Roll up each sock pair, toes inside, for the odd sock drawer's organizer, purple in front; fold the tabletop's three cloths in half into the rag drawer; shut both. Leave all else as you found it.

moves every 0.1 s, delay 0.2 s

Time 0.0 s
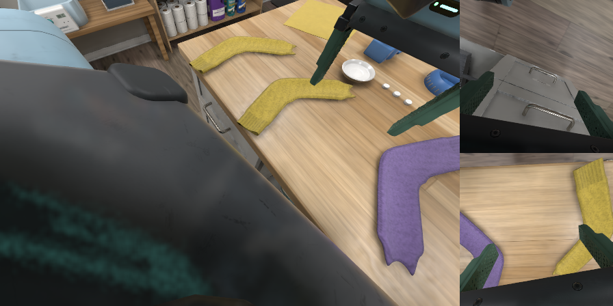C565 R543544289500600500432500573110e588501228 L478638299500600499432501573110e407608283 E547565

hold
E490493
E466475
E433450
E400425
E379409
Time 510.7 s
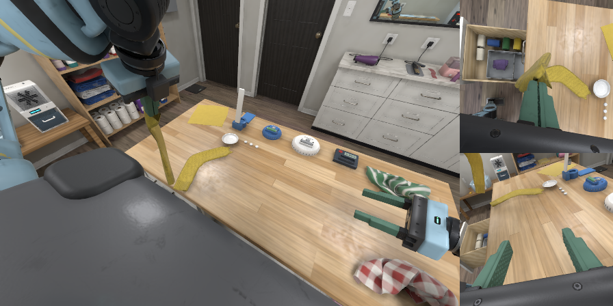C547 R581592296430534563567500574068e598612197 L455553331468591528566500575001e396513318 E532547

hold
hold
hold
hold
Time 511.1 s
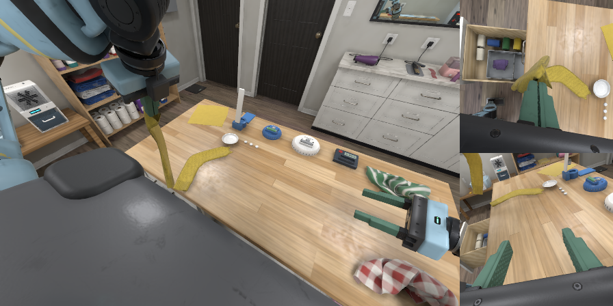C547 R581592296430534563567500574068e598612197 L455553331468591528566500575001e396513318 E532547

hold
hold
hold
hold
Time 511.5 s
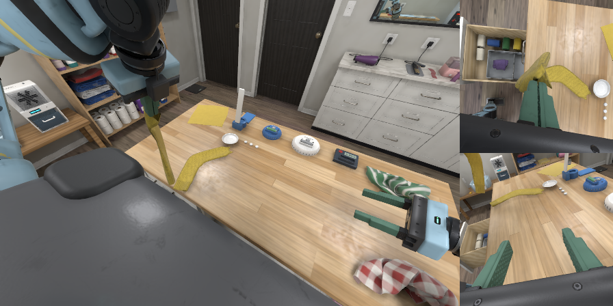C547 R581592296430534563567500574068e598612197 L455553331468591528566500575001e396513318 E532547

hold
hold
hold
hold
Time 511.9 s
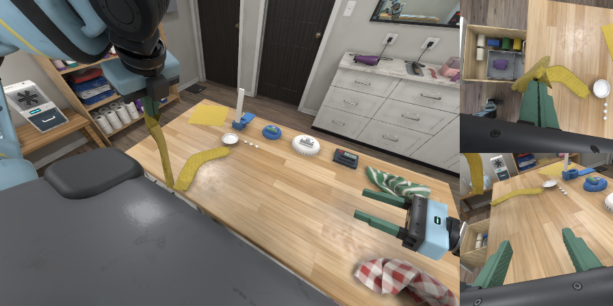C547 R581592296430534563567500574068e598612197 L455553331468591528566500575001e396513318 E532547

hold
hold
hold
hold
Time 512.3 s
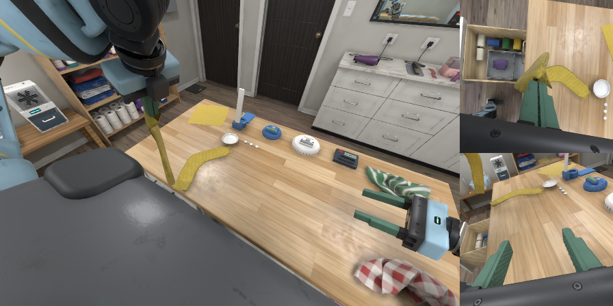C547 R581592296430534563567500574068e598612197 L455553331468591528566500575001e396513318 E532547

hold
hold
hold
hold
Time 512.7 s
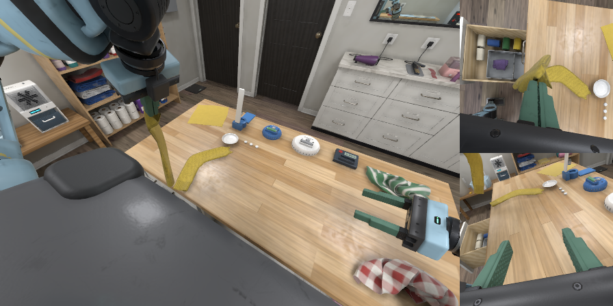C547 R581592296430534563567500574068e598612197 L455553331468591528566500575001e396513318 E532547

hold
hold
hold
hold
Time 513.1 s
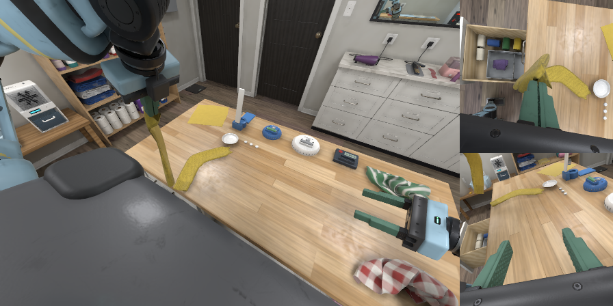C547 R581592296430534563567500574068e598612197 L455553331468591528566500575001e396513318 E532547

hold
hold
hold
hold
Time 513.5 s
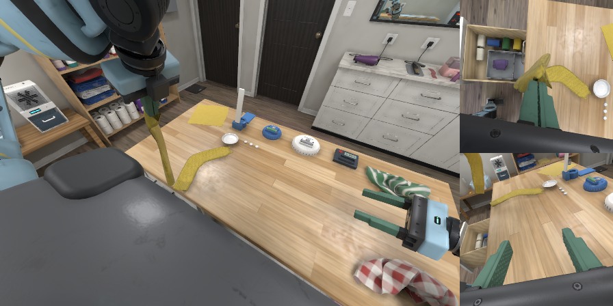C547 R581592296430534563567500574068e598612197 L455553331468591528566500575001e396513318 E532547

hold
hold
hold
hold
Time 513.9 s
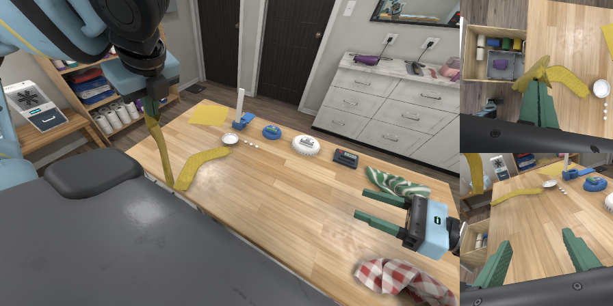C547 R581592296430534563567500574068e598612197 L455553331468591528566500575001e396513318 E532547

hold
hold
L500500501500498500500
L499501501500496500500
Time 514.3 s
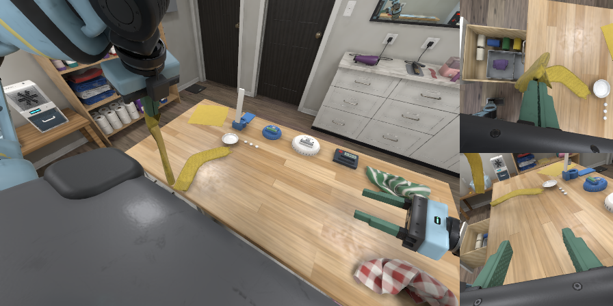C547 R581592296430534563567500574068e598612197 L455553331468591528566500575001e396513318 E532547

L498502501499492499500
L497502501499490499500
L497502502500488499500e500497499
L497502502500487499500
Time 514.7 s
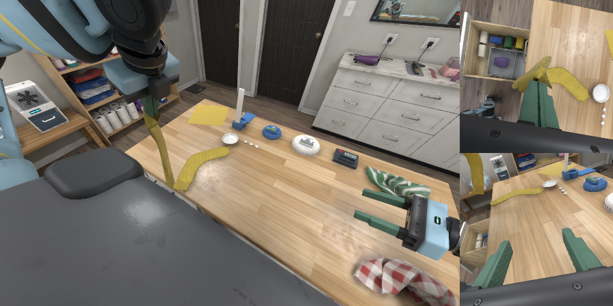C547 R581592296430534563567500574068e598612197 L454553331467591525559500581001e396513318 E532547

L497501501499487499500
L497503501499487499500e500499499
L497502502500487499500
L497502502500487499500
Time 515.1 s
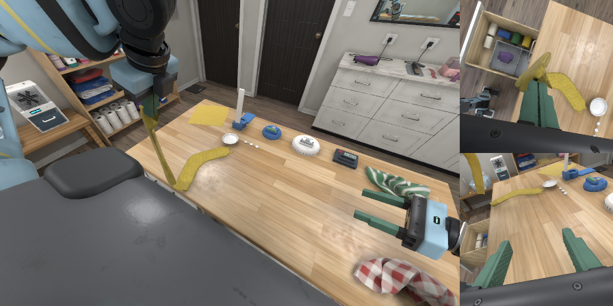C547 R581593296430534563567500574068e598612197 L453554332464592517542500591001e396513318 E532547

L497501502500487499500
L497502502499487499500e499499499
L497502501499487499500
L498502501500489499500
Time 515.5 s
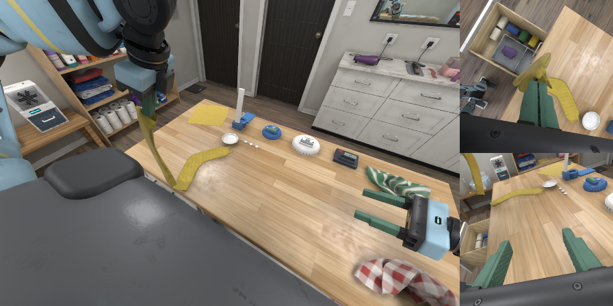C547 R580592296430534563567500574068e598612197 L452555333462592508521500598001e396512318 E532547

L498502501500492499500
L499501501500494500500
L499500501500497500500
L500500500
